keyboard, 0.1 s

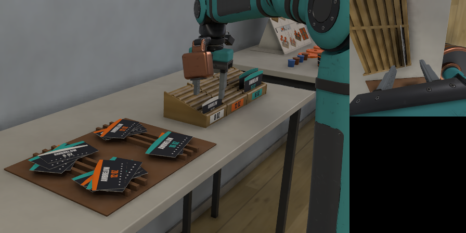R 102 338 1124, 0 100 1, 90 0 -44, 62. Camera 430, 1 34 94, 100 -2 0

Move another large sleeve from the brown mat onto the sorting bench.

> a14 f5 s25 q1 z12
